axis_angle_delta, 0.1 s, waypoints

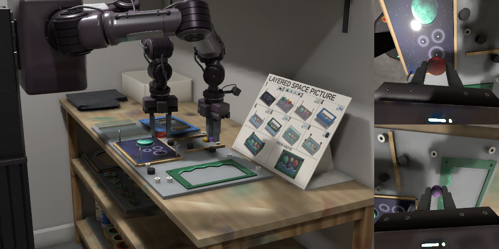R 523 -144 100, 0 0 -100, 17 -99 0, 23. L 390 -18 100, 0 0 -100, 98 -21 0, 41. Base. Camera -229 -1536 609, 41 87 -28, 90 -43 0

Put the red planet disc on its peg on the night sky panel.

right position: 0.0 0.0 0.0; rotation: -0.87 -0.49 0.02 0.4; gripper: 0.0
left position: 0.0 0.4 -2.7; rotation: -0.34 -0.23 -0.91 0.6; gripper: 3.1
base: 0.0 0.0 0.0
